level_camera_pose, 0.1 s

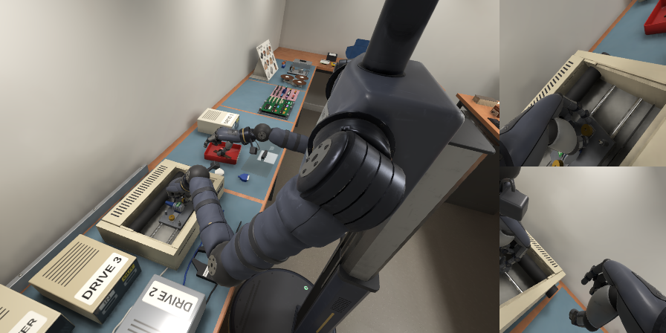R -99 585 804, -56 82 11, -83 -56 -2, 32, tips 15 15 124, 15 79 125, 6 43 74, -10 41 66, -21 39 59. L -190 703 623, 0 100 0, 81 0 -59, 7, tips 5 -31 125, 28 -60 126, 6 -45 69, -10 -42 62, -22 -41 56. Base. Camera 764, 6 63 77, 100 -10 0
R475646451444582511417444498032t500500500i500500500m500500500r500500500l500500500 L453676406500600500581500441007t500500500i500500500m500500500r500500500l500500500 B500500500

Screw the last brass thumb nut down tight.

Rm500500499 L453676406500600500581500441014t514504500i487496500m500500499
